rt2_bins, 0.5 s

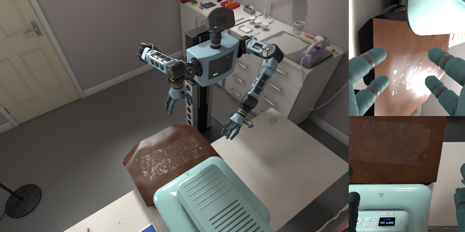R 305 -434 1181, 0 0 -100, 0 100 0, 112, tips 19 -66 131, 19 66 131, -19 66 131, -19 -66 131. L 471 -233 958, 15 -76 -64, 9 -63 77, 44, tips 19 30 131, 19 -30 131, -19 -30 131, -19 30 131. Camera 995 -825 1991, -59 31 -74, 53 85 -7

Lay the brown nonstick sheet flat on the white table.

0 128 128 128 128 128 128 0 128 128 128 128 128 128 128 128 128 128 128 128 105 124 68 88 124 187 155 128 128 128 128 128 128 128 128 128 128 128 128
